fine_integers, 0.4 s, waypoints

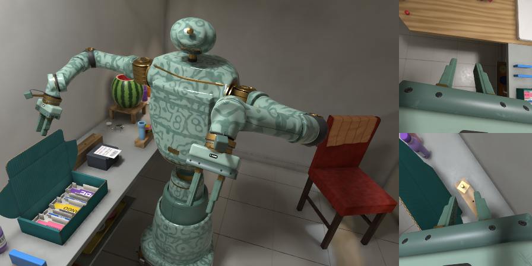R 439 -460 285, 47 -7 -88, -14 -99 0, 33. L 573 355 464, 61 8 -78, 14 -99 0, 34. Base. Camera 965 533 888, -77 -39 -50, -50 86 10
43921,-45957,28509,30052,-2133,7515,3350,57344,35521,46363,-29204,-1994,-10155,3446,0,0,0

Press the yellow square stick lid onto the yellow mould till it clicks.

48472,-44786,14856,30844,4006,7511,3350,57370,35533,46348,-29205,-1999,-10152,3446,7,8,3
